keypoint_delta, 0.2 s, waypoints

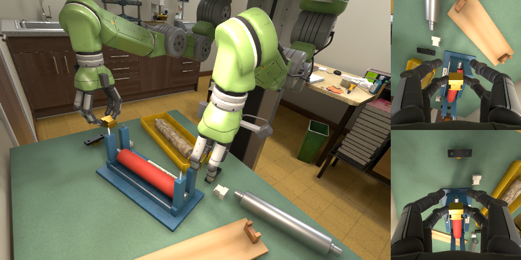R -235 325 522, 6 100 -5, 57 0 82, 40, tips 18 -28 147, 18 28 146, -18 20 146, -18 -20 146. L 64 303 341, -6 100 5, -42 2 -91, 52, tips 19 34 147, 18 -34 146, -18 -20 144, -18 21 145. Base. Camera 1336, 6 54 84, 99 -11 0

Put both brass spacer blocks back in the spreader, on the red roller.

R513496490502501496507500503t500500500i500500500m500480493r500520493 L488511487484499501507502498t500501500i500500500m500520492r500480492 B500500500
